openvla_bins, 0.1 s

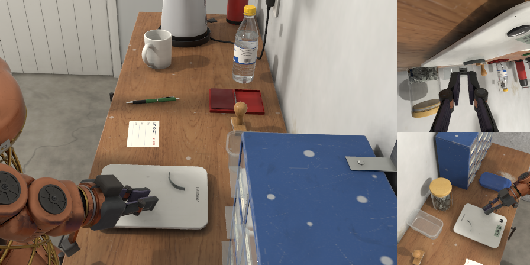R -97 120 785, 58 5 81, -66 -56 51, 12. Camera 628, 3 -80 -59

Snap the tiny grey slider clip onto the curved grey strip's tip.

128 129 128 134 134 118 26
